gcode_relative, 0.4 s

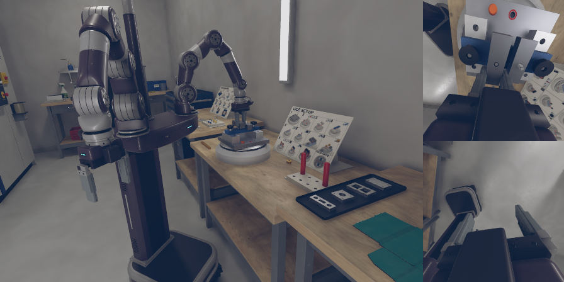R 270 -479 255, 0 0 -100, 0 -100 0, 94. L 266 426 209, 0 0 -100, 63 77 0, 32. Base. Camera 783 -824 537, -48 83 -30, 87 48 -6

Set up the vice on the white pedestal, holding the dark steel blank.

T2 G91 G1 X-0.3 Y0.0 Z-9.7 A0.2 B0.2 C0.4 S0.0
